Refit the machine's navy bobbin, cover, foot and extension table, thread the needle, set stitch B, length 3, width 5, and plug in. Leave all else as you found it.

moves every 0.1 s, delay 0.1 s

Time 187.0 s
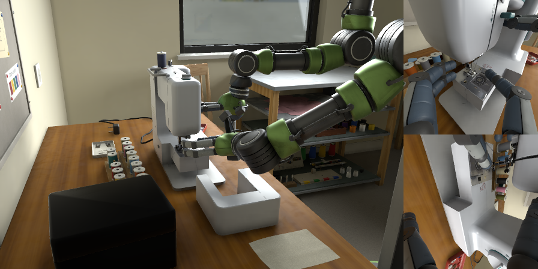C520 R502587483431569479433428480126t500397627i512605626m488603629e613526505 L494586455420521556558508581053t500535646i512466647m488466647e594517402

R499488500i500505491
R495490498i500507488
R492494497i500509486
R491499497i500510484
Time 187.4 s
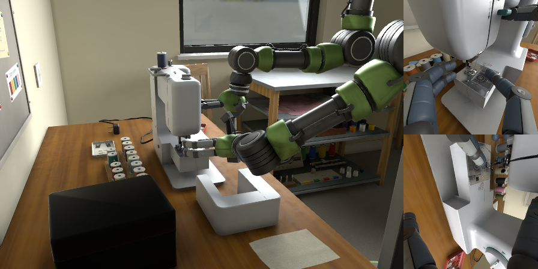C520 R502585483432570480433429480126t500397627i512605627m488603629e613526505 L494586455420521557559511580053t500535646i512466647m488466647e594517402

R491502497i500511483 L501500500
R491504497i500510484
R491505497i500509485
R492503497i500508487
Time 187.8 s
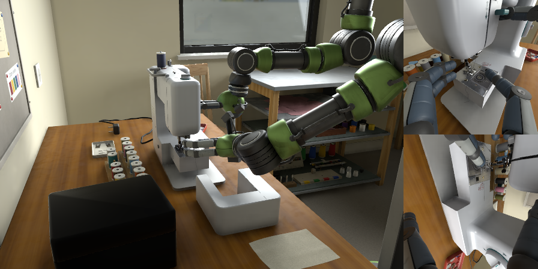C520 R501586483432570479433428480126t500397627i512607625m488603629e612526505 L494586455420521557559511580053t500535646i512466647m488466647e594517402

Ri500506488
Ri500505489
Ri500504490
Ri500504490
